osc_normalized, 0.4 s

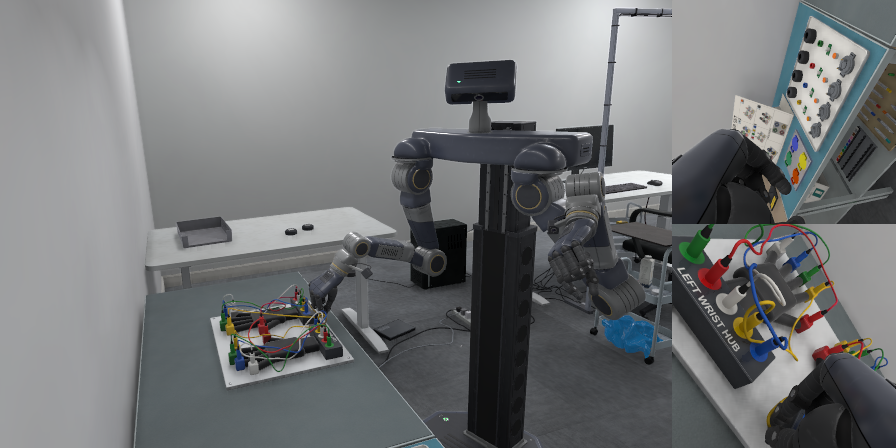R 401 -290 810, -2 -23 -97, 99 -11 0, 0, tips 17 40 125, 20 51 126, 7 45 63, -10 43 56, -22 42 51. L 321 447 1075, 20 61 -77, -95 31 0, 11, tips 15 -28 124, 15 -66 126, 6 -43 74, -10 -40 66, -22 -39 60. Base. Camera 1229 828 1451, -61 -76 -25, -77 63 -4

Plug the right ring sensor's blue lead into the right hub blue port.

[0.014, 0.022, -0.059, -0.022, 0.001, -0.006, 1.00, 0.000, 0.000, 0.000, 0.000, 0.000, 0.000, 0.000, 0.000, 0.000, 0.000, 0.000, 0.000, 0.000, 0.000, 0.000, 0.000, 0.000, 0.000, 0.000, 0.000, 0.000, 0.76, 0.000, 0.000, 0.000, 0.000, 0.000, 0.000, 0.000, 0.000, 0.000, 0.000, 0.000, 0.000, 0.000, 0.000, 0.000, 0.000, 0.000, 0.000]
